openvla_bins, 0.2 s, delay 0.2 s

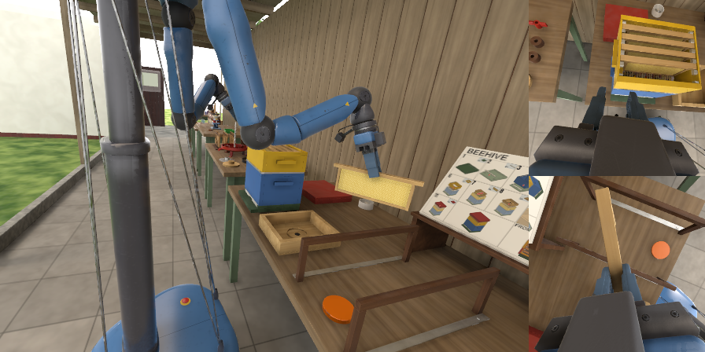R 332 -10 736, 24 97 3, -61 18 -77, 19. L -143 -309 1316, 55 74 39, 25 30 -92, 36. Base. Camera 1227, 9 -95 -29

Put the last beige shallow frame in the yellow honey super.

110 106 163 134 80 113 0 128 128 128 128 128 128 97 128 128 128
